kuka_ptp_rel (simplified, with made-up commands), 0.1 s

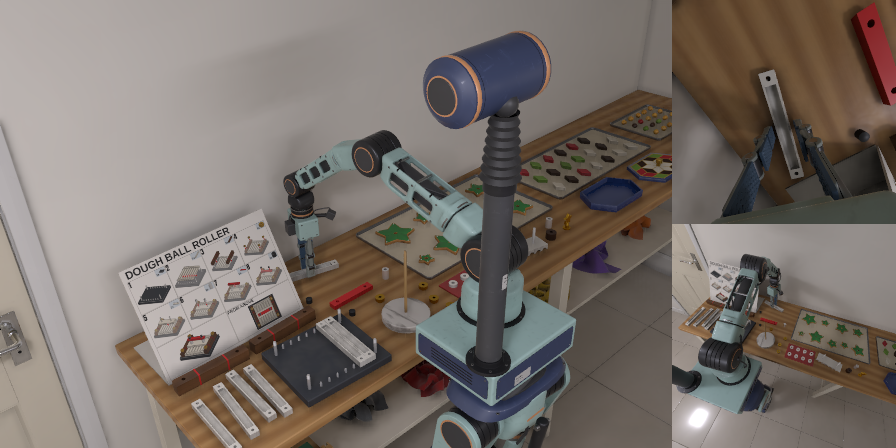R joints -5 64 0 63 0 53 -70, 670 52 31, 1 0 -100, -97 26 -1, 36. Torso joints 449. Base. Camera -760 989 1210, 69 -51 -52, -62 -78 -6

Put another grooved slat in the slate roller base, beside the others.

PTP_REL {A1 0.03, A2 -0.01, A3 0.06, A4 0.02, A5 -0.06, A6 -0.02, A7 -0.23}
